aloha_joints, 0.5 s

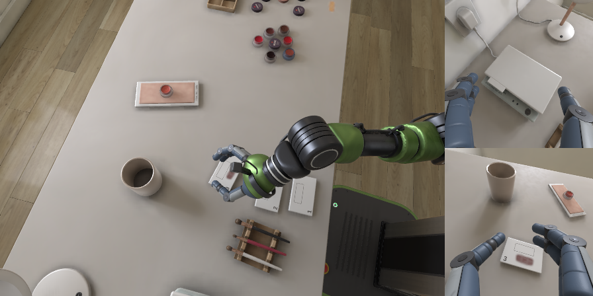R joints -27 11 100 20 -65 84, 630 42 90, 75 -3 -66, 16 -96 23, 44, tips 0 -31 145, 12 30 146, -12 30 147. L joints 25 1 131 31 -92 99, 518 386 175, 45 37 -81, 58 -81 -5, 126, tips 0 75 145, 12 -74 147, -12 -74 147. Torso joints 537. Camera 573 202 692, 11 -34 -94, -94 -33 1
[0.440, 0.026, 2.290, 0.548, -1.604, 1.736, 1.00, 0.000, 0.075, 0.145, 0.012, -0.074, 0.147, -0.012, -0.074, 0.147, -0.476, 0.186, 1.747, 0.348, -1.141, 1.463, 0.35, 0.000, -0.031, 0.145, 0.012, 0.030, 0.146, -0.012, 0.030, 0.147, 0.537]

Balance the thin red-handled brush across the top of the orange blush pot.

[0.440, 0.026, 2.289, 0.549, -1.604, 1.736, 1.00, 0.000, 0.075, 0.145, 0.012, -0.074, 0.147, -0.012, -0.074, 0.147, -0.723, 0.099, 1.869, 0.255, -1.173, 1.587, 0.35, 0.000, -0.031, 0.145, 0.012, 0.029, 0.146, -0.012, 0.031, 0.147, 0.537]
